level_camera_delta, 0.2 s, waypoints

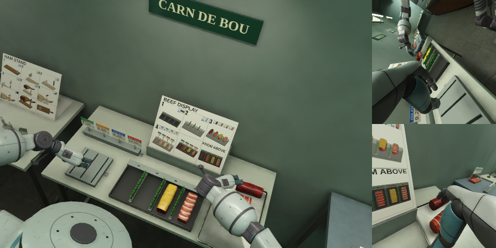R 327 1381 822, 0 94 33, 96 -10 27, 119, tips 21 -30 142, 30 145 143, 5 146 144. L -382 1348 895, 18 87 46, -93 0 37, 23, tips 21 -36 153, 30 -79 154, 6 -79 155. Base. Camera 1492, 8 75 66, 99 -11 0

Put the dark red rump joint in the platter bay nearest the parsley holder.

R548500509502520501500t500500500i500500500m500501499 L500500500500500500501t500500500 B500500500
